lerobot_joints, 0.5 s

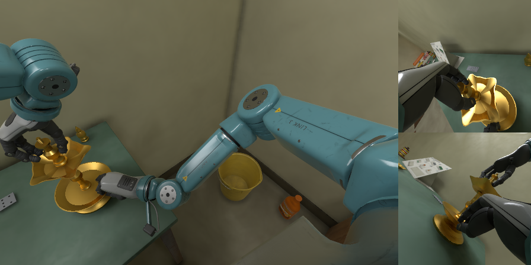R joints 76 16 -123 98 -44 -50 123, 465 93 61, 45 50 -74, 50 55 67, 0, tips 16 37 123, 21 50 124, 3 51 125. L joints 120 12 -120 90 92 -97 146, 518 148 224, 0 0 -100, -24 -97 0, 37, tips 15 -20 124, 21 -72 125, 4 -73 125. Torso joints 299. Base. Head -28 49. Camera 140 -36 572, 58 -31 -75, -46 -89 0
{"right_j1.pos": 76.4, "right_j2.pos": 16.1, "right_j3.pos": -122.5, "right_j4.pos": 97.8, "right_j5.pos": -44.2, "right_j6.pos": -49.8, "right_j7.pos": 123.4, "right_grip.pos": 0, "right_thumb_x.pos": 15.9, "right_thumb_y.pos": 37.2, "right_thumb_z.pos": 123.2, "right_index_x.pos": 21.3, "right_index_y.pos": 50.1, "right_index_z.pos": 124.3, "right_middle_x.pos": 3.1, "right_middle_y.pos": 51.1, "right_middle_z.pos": 124.9, "left_j1.pos": 119.8, "left_j2.pos": 12.1, "left_j3.pos": -120.1, "left_j4.pos": 89.7, "left_j5.pos": 92.2, "left_j6.pos": -97.2, "left_j7.pos": 146.0, "left_grip.pos": 39, "left_thumb_x.pos": 14.9, "left_thumb_y.pos": -20.1, "left_thumb_z.pos": 123.8, "left_index_x.pos": 21.1, "left_index_y.pos": -72.2, "left_index_z.pos": 125.3, "left_middle_x.pos": 4.0, "left_middle_y.pos": -72.6, "left_middle_z.pos": 125.1, "t1.pos": 299.0, "forward.pos": 0.0, "left.pos": 0.0, "turn_left.pos": 0.0, "pan.pos": -27.7, "tilt.pos": 48.8}

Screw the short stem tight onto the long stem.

{"right_j1.pos": 76.2, "right_j2.pos": 16.0, "right_j3.pos": -122.6, "right_j4.pos": 97.5, "right_j5.pos": -44.2, "right_j6.pos": -49.6, "right_j7.pos": 123.7, "right_grip.pos": 0, "right_thumb_x.pos": 19.8, "right_thumb_y.pos": 62.4, "right_thumb_z.pos": 112.1, "right_index_x.pos": 19.3, "right_index_y.pos": 34.0, "right_index_z.pos": 116.1, "right_middle_x.pos": 4.3, "right_middle_y.pos": 43.0, "right_middle_z.pos": 121.0, "left_j1.pos": 112.2, "left_j2.pos": 4.6, "left_j3.pos": -119.0, "left_j4.pos": 61.0, "left_j5.pos": 112.2, "left_j6.pos": -111.0, "left_j7.pos": 172.6, "left_grip.pos": 29, "left_thumb_x.pos": 14.8, "left_thumb_y.pos": -20.2, "left_thumb_z.pos": 123.9, "left_index_x.pos": 21.1, "left_index_y.pos": -62.2, "left_index_z.pos": 125.3, "left_middle_x.pos": 4.0, "left_middle_y.pos": -62.4, "left_middle_z.pos": 125.1, "t1.pos": 300.4, "forward.pos": 0.0, "left.pos": -0.1, "turn_left.pos": 0.0, "pan.pos": -27.7, "tilt.pos": 48.8}
